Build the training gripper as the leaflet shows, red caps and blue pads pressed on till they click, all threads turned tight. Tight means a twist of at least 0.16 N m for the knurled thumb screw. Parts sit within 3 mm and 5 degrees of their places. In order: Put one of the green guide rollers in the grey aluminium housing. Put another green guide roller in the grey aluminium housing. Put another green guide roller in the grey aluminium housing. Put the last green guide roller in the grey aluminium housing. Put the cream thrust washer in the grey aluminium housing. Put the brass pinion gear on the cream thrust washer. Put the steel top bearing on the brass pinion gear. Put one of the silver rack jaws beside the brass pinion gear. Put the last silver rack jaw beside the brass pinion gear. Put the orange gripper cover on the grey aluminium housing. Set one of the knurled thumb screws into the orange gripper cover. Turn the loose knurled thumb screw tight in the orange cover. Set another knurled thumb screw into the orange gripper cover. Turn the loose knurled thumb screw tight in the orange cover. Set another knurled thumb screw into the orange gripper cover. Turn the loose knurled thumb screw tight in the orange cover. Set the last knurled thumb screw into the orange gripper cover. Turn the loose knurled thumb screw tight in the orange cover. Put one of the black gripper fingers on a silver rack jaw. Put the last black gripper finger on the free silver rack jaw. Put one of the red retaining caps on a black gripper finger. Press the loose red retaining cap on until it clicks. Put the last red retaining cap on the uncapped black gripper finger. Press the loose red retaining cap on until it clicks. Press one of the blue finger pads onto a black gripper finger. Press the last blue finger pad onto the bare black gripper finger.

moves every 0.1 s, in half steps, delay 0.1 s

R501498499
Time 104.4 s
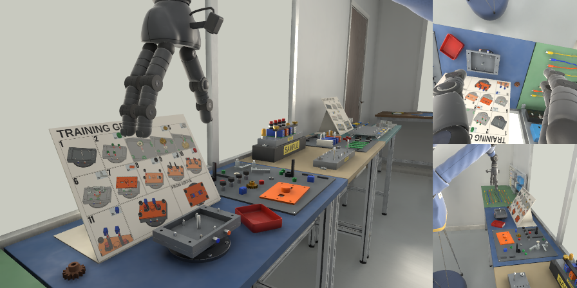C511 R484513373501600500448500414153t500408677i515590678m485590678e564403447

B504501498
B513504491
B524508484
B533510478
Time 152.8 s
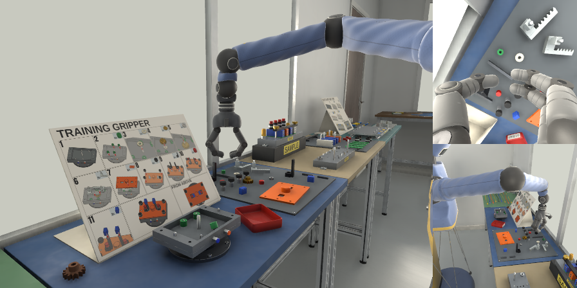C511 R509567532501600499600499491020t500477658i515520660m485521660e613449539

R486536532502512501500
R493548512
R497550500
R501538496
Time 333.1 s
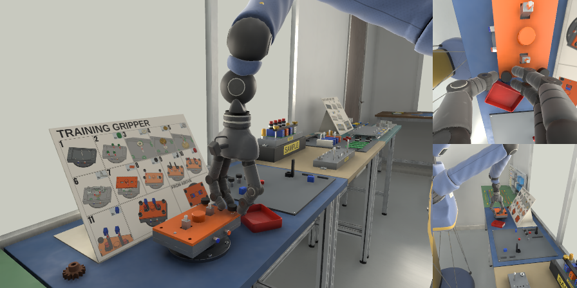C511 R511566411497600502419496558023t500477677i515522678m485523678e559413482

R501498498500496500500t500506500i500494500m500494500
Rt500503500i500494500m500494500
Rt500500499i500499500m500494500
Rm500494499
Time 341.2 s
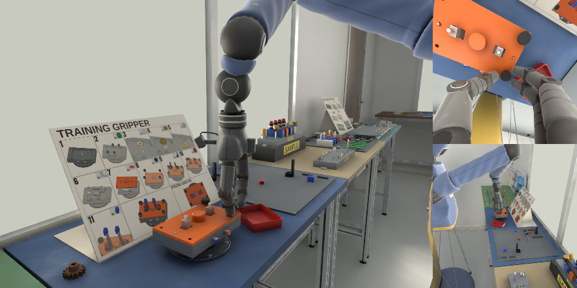C511 R510565411500600504510496599025t500476677i515523678m485523678e557419486

R504500498501404498500e506480489
R503500500502404501500
R503502500502404501500
R503502500500408500500t500504500i500497500m500497500e506486495
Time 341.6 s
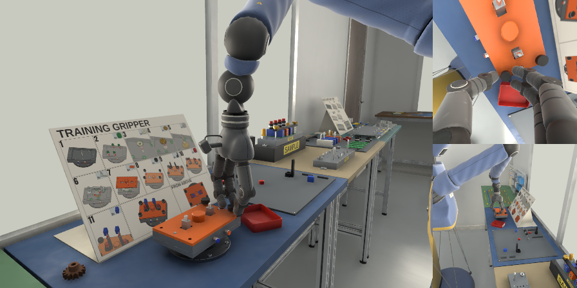C511 R510566411497600503441496581025t500476677i515523678m485523678e558415483

R501500498500440500500t500506500i500495500m500495500
hold
R500498497500496500500t500506500i500495500m500495500
Rt500501500i500495500m500495500
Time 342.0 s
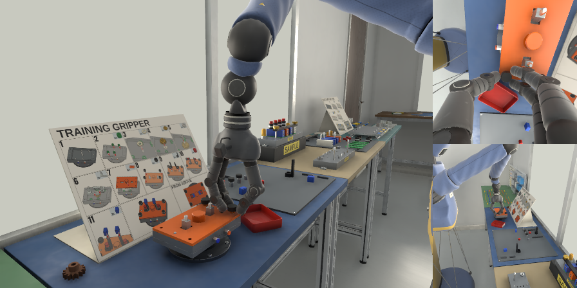C511 R511566411497600502416496555016t500480677i515519678m485519678e559413482

Ri500495500m500495500
Ri500499500m500495500
Rt500506498i500498499m500498499
Rt500512496i500495498m500495498
Rt500516494i500490496m500492496
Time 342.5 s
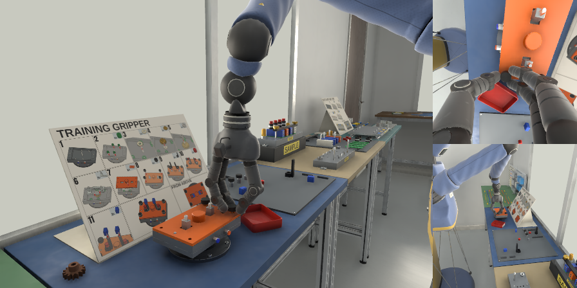C511 R511566411497600502416496555013t500481677i515517678m485515678e559413482

R501498496500504500500t500513495i500492497m500493497
R500498497500536500500t500513495i500491497m500492497
R498498496500574500500
R498498496500594500500t500514494i500490496m500490496e490524510
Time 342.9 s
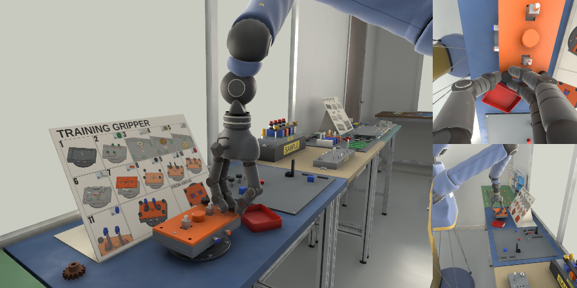C511 R511567411497600503434496575011t500483677i515516678m485515678e558415484

R497498498500598500500t500515494i500489496m500489496
R497498498500598500500
R497498498500596500500e495526514
R498498499500598500500
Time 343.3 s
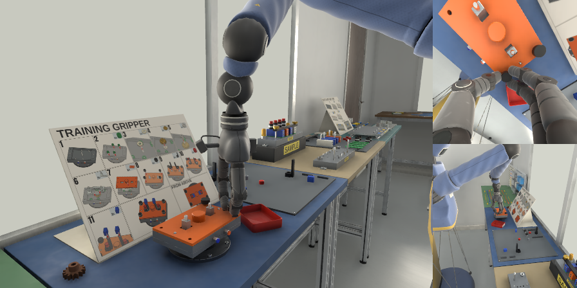C511 R510567411500600503502497600010t500483677i515516678m485515678e556420486

R497498500500598500500e497526518
R497498500500600500500
R497498500500602500500
R499498502500602500500e500532523
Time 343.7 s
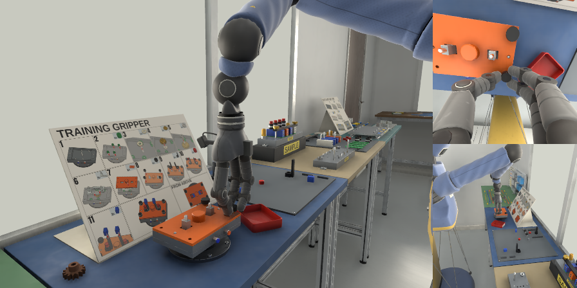C511 R509567411502600502570497572010t500482677i515515678m485515678e556426490

R499498502500600500500
R499498502500602500500e504530524
R500498503500602500500
R502498501500598500500
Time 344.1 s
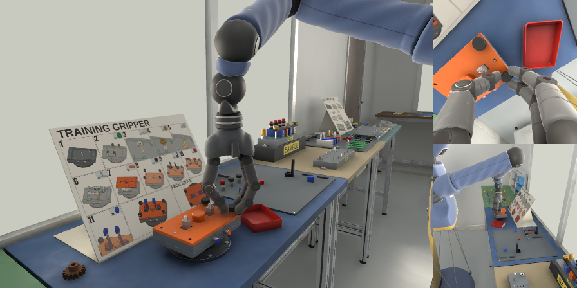C511 R509567411503600500600497504010t500482677i515515678m485515678e557432495

R502498501500596500500e506530525
R503498502500596500500
R504498501500598500500e507528523
R504498501498598499500
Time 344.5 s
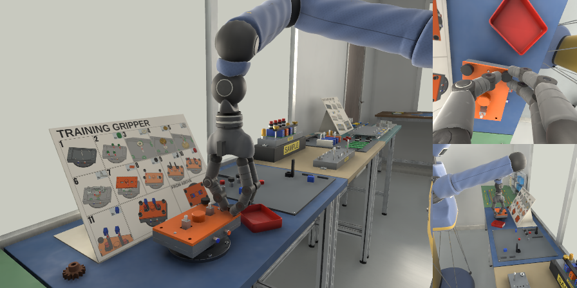C511 R509567412502600498577497437010t500483677i515515678m485515678e558438500

R504498501498598499500e508528522
R504498501500596500500
R506498499501594498500e505522516
R505498496500594500500
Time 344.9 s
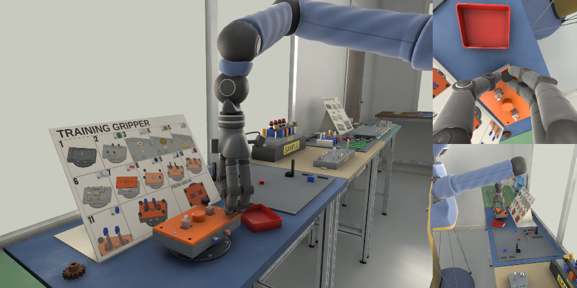C511 R510567412500600497515497401010t500483677i515516678m485515678e559444504

R505498496500594500500e503522512
R505498496498594499500
R504498495498592499500e501518508
R504498495500592500500
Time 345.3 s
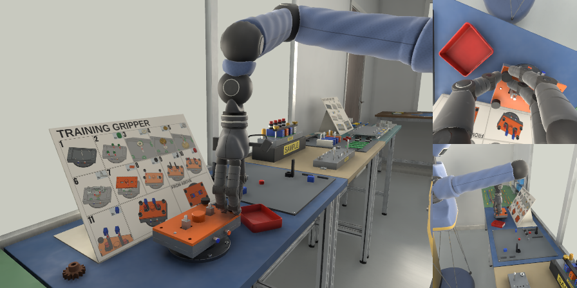C511 R510567412498600497448496415010t500483677i515516678m485515678e560448506

R504498495500592500500
R502498494500592500500e496516502
R502498494500594500500
R502498494500586500500
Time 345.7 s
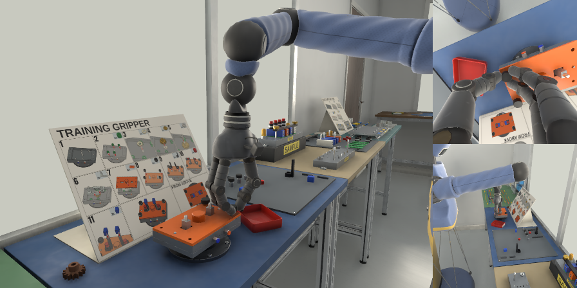C511 R511567412496600499405496468010t500483677i515516678m485515678e558451506

R501498496500554500500
hold
hold
R500498497500500500500
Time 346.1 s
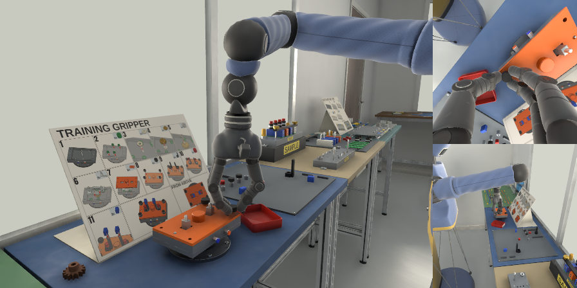C511 R511567412496600500400496492011t500483677i515516678m485515678e557452505

Rt500511495i500492497m500491496
Rt500504499i500497499m500497499
Rt500499500i500501500m500501500
Rt500498500i500502500m500502500
Rt500497500i500504500m500504500
Rt500496500i500505500m500505500
Rt500494499i500507500m500507500
Rt500496499i500504500m500504500
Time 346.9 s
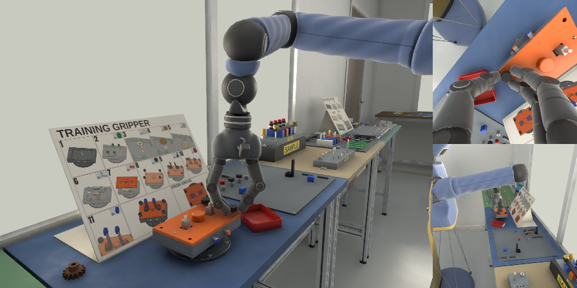C511 R511567412496600500400496492021t500477677i515521678m485521678e557452505

Ri500502500
hold
R501498498500494500500e504494501
R501496498500462500500
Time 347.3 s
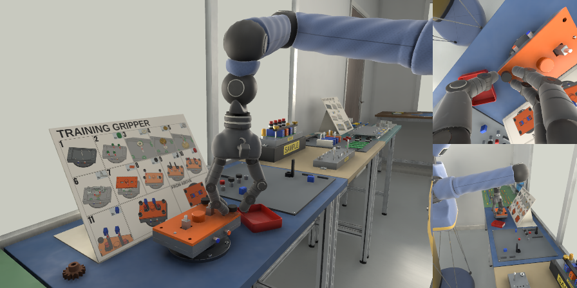C511 R511567412496600500401496490026t500475676i515523678m485523678e558452505

R500492500500426500500
R500492500500410500500
R498494499502408501500e507484501
R498496499503408500500
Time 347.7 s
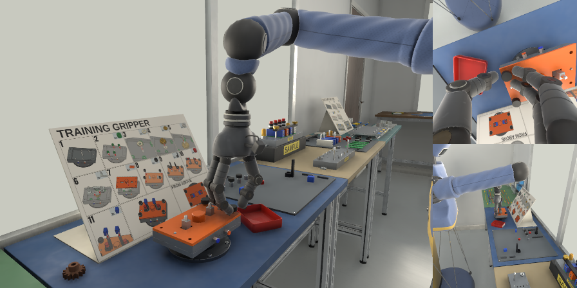C511 R511566412497600498425496434026t500475676i515523678m485523678e559449506

R498496499503408500500
R497498498500408500500e506486499
R496498499500408500500
R497498500500408500500
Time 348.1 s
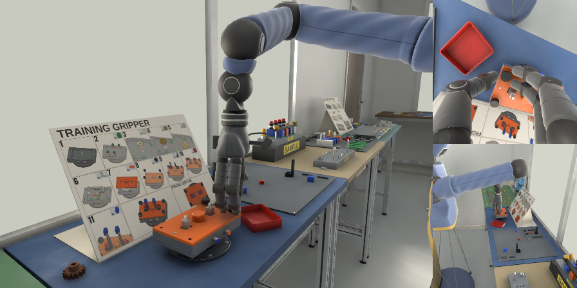C511 R510566412499600497484497401026t500475676i515523678m485523678e560445505

R498498496500406500500e499482492
R498498496502404501500
R498498496502404501500
R498498496501404498500e495478484
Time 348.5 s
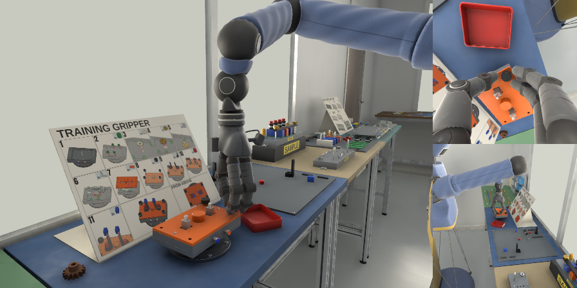C511 R510566412501600497553497415026t500475676i515523678m485523678e559441502

R498498496503404500500
R499498494502404501500
R499496494500402500500e496474482
R499498494500402500500
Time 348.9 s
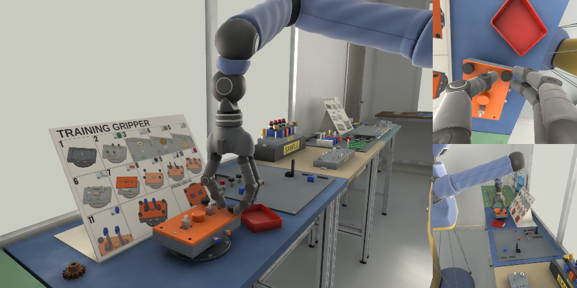C511 R509566412503600499596497472026t500475676i515523678m485523678e557435497

R499498494502404501500
R501498496502404501500e496472479
R502498494500400500500
R502496494500398500500
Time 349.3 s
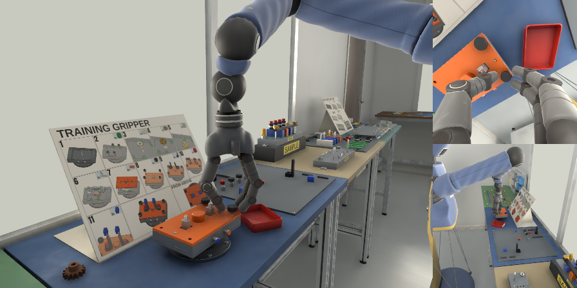C511 R509566411503600502590497544026t500475676i515523678m485523678e556428492

R504498495500398500500e500474480
R502498497502398501500
R504498495502400501500
R505498496501400498500e504476485
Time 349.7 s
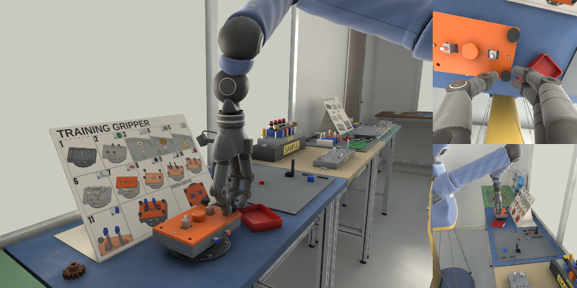C511 R510566411501600504534496594026t500475676i515523678m485523678e556422488

R502496497500404500500
R502498497500404500500
R504500498500402500500e506480489
R503500500502404501500
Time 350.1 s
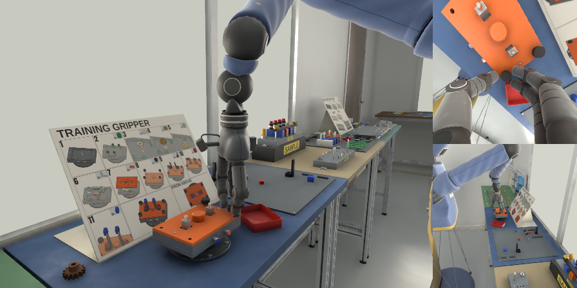C511 R510566411499600503462496593026t500475676i515523678m485523678e557417484

R503502500502404501500
R502502497500412500500t500504500i500495500m500495500e506488495
R501500498500448500500
Rt500504500i500495500m500495500
